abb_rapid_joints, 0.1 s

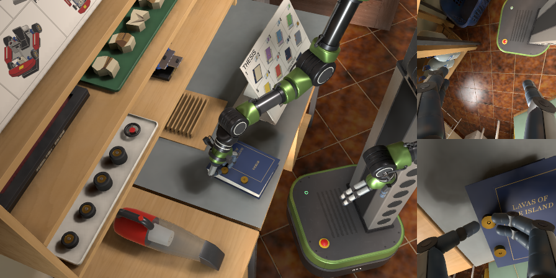R joints -23 15 77 9 -55 166, 572 7 62, -2 -1 -100, -82 -57 3, 21, tips 0 -19 128, 12 16 129, -12 22 131. L joints 1 -51 132 0 -105 1, 137 223 73, 28 1 -96, -96 -3 -28, 126, tips 0 75 145, 12 -74 147, -12 -74 147. Torso joints 771. Base. Camera 671 798 1485, -4 -55 -84, -98 19 -8
T_ROB_R: MoveAbsJ [-23.3,15.0,77.4,9.1,-54.7,165.7], vmax, fine, tool0;
T_ROB_R: g_MoveTo 20.9;
T_ROB_R: Set_thumb [0.0,-18.9,128.1];
T_ROB_R: Set_index [11.5,16.2,129.4];
T_ROB_R: Set_middle [-11.5,22.1,130.8];
T_ROB_L: MoveAbsJ [1.0,-51.4,132.1,0.3,-104.6,0.9], vmax, fine, tool0;
T_ROB_L: g_MoveTo 126.1;
T_ROB_L: Set_thumb [0.0,75.2,145.4];
T_ROB_L: Set_index [11.5,-74.1,146.5];
T_ROB_L: Set_middle [-11.5,-74.1,146.5];
Set_torso [771.2];
Set_base [0.0,0.0,0.0];

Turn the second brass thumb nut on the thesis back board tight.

T_ROB_R: MoveAbsJ [-23.3,14.9,79.5,18.9,-60.5,148.3], vmax, fine, tool0;
T_ROB_R: g_MoveTo 35.1;
T_ROB_R: Set_thumb [0.0,-25.3,129.0];
T_ROB_R: Set_index [11.5,26.5,129.8];
T_ROB_R: Set_middle [-11.5,26.1,130.8];
